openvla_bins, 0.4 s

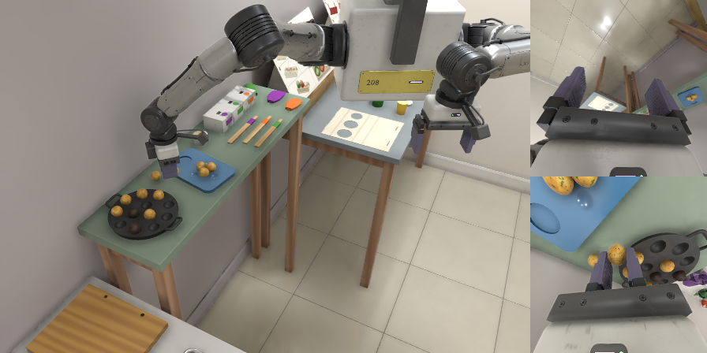R -259 -18 1263, 0 77 63, 35 60 -72, 24. L 364 -68 970, 0 77 63, -100 1 -1, 94. Base. Camera 1793, 0 -77 -63

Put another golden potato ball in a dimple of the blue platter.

155 111 158 128 128 128 64 128 128 128 128 128 128 255 128 128 128
